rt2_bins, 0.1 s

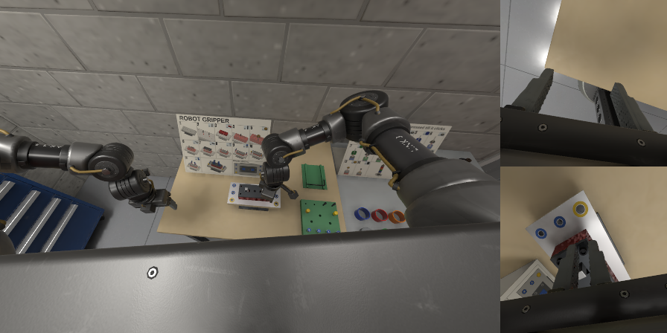R 372 -100 114, 0 0 -100, -90 44 0, 14. L 336 317 151, 0 0 -100, 0 -100 0, 76. Base. Camera 118 -4 793, 51 -3 -86, -6 -100 0

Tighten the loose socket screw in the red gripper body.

0 128 128 128 128 128 169 222 128 128 128 128 128 128 79 128 128 128
